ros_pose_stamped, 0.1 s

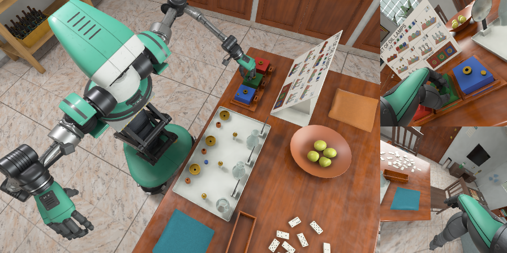R 397 -418 435, 0 0 -100, 94 -34 0, 96, tips 15 -12 123, 21 106 124, 4 106 125, -13 107 122, -28 104 102. L 404 519 80, 6 1 -100, -97 -22 -6, 9, tips 15 -34 124, 25 -60 126, 6 -56 125, -10 -43 56, -22 -41 51. Base. Camera 755 -260 1092, -36 31 -88, 78 62 -10
right_pose: {position: {x: 0.3970, y: -0.4180, z: 0.4353}, orientation: {x: 0.818, y: 0.575, z: -0.002, w: 0.001}}
right_gripper: {position: 0.0960}
right_thumb: {thumb_x: 0.0150, thumb_y: -0.0121, thumb_z: 0.1231}
right_index: {index_x: 0.0211, index_y: 0.1057, index_z: 0.1242}
right_middle: {middle_x: 0.0040, middle_y: 0.1063, middle_z: 0.1253}
right_ring: {ring_x: -0.0125, ring_y: 0.1067, ring_z: 0.1216}
right_little: {little_x: -0.0281, little_y: 0.1044, little_z: 0.1022}
left_pose: {position: {x: 0.4044, y: 0.5187, z: 0.0798}, orientation: {x: -0.780, y: 0.625, z: -0.017, w: 0.023}}
left_gripper: {position: 0.0090}
left_thumb: {thumb_x: 0.0155, thumb_y: -0.0343, thumb_z: 0.1244}
left_index: {index_x: 0.0245, index_y: -0.0604, index_z: 0.1255}
left_middle: {middle_x: 0.0060, middle_y: -0.0562, middle_z: 0.1254}
left_ring: {ring_x: -0.0105, ring_y: -0.0432, ring_z: 0.0555}
left_little: {little_x: -0.0219, little_y: -0.0415, little_z: 0.0506}
base: {forward: 0.0000, left: 0.0000, turn_left: 0.000}

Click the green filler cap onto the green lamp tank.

right_pose: {position: {x: 0.3973, y: -0.4177, z: 0.4349}, orientation: {x: 0.818, y: 0.575, z: -0.002, w: 0.001}}
right_thumb: {thumb_x: 0.0149, thumb_y: -0.0120, thumb_z: 0.1231}
right_index: {index_x: 0.0211, index_y: 0.1056, index_z: 0.1243}
right_ring: {ring_x: -0.0126, ring_y: 0.1067, ring_z: 0.1216}
left_pose: {position: {x: 0.4047, y: 0.5190, z: 0.0794}, orientation: {x: -0.780, y: 0.625, z: -0.017, w: 0.023}}
left_gripper: {position: 0.0000}
left_thumb: {thumb_x: 0.0176, thumb_y: -0.0488, thumb_z: 0.1201}
left_index: {index_x: 0.0219, index_y: -0.0497, index_z: 0.1217}
left_middle: {middle_x: 0.0064, middle_y: -0.0519, middle_z: 0.1238}
left_ring: {ring_x: -0.0107, ring_y: -0.0435, ring_z: 0.0552}
left_little: {little_x: -0.0212, little_y: -0.0406, little_z: 0.0512}
base: {forward: -0.0001, left: 0.0000, turn_left: 0.000}
